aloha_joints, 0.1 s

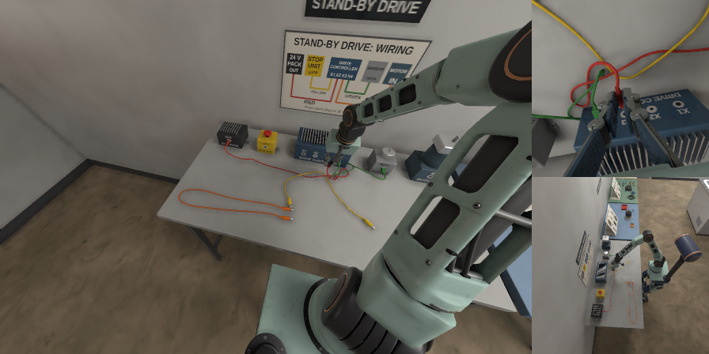R joints 25 29 33 112 -29 30 22, 550 24 92, 27 3 -96, -8 100 1, 10. Torso joints 393. Base. Camera -7 154 642, 59 16 -79, 25 -97 0
[0.437, 0.509, 0.575, 1.962, -0.515, 0.520, 0.385, 0.08, 0.393, 0.000, 0.000, 0.000]

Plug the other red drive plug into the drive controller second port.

[0.393, 0.507, 0.536, 1.951, -0.517, 0.524, 0.465, 0.00, 0.393, 0.000, 0.000, 0.000]
